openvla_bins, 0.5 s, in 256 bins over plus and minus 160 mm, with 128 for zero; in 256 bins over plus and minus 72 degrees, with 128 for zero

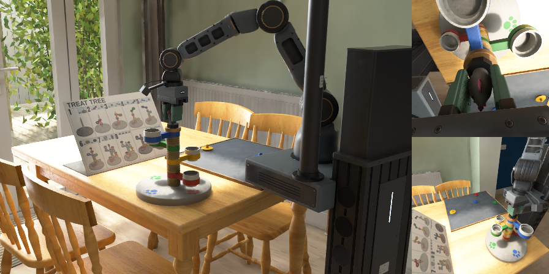R -110 -68 1539, -1 97 26, -70 -19 69, 29. Base. Camera 592, 0 -97 -25

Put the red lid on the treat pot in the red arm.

128 128 128 128 128 128 126 128 128 128
